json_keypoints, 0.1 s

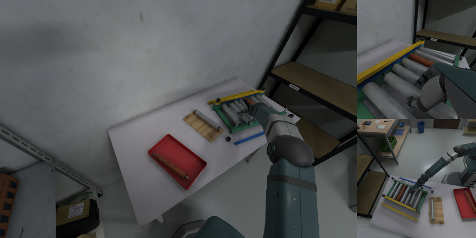R 734 432 70, -1 55 -83, 98 -17 -13, 15, tips 15 26 124, 15 67 125, 7 45 62. Base. Head 48 49. Camera -7 231 742, 44 49 -75, 74 -67 0
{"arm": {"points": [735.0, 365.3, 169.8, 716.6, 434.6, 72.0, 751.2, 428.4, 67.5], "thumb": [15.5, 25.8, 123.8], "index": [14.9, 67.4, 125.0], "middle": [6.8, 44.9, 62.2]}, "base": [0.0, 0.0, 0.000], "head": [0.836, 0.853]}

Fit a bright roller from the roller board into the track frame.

{"arm": {"points": [733.0, 366.1, 169.7, 722.1, 434.1, 70.8, 741.7, 430.6, 68.3], "thumb": [18.1, 47.0, 117.7], "index": [18.2, 46.6, 118.1], "middle": [6.8, 45.0, 62.1]}}
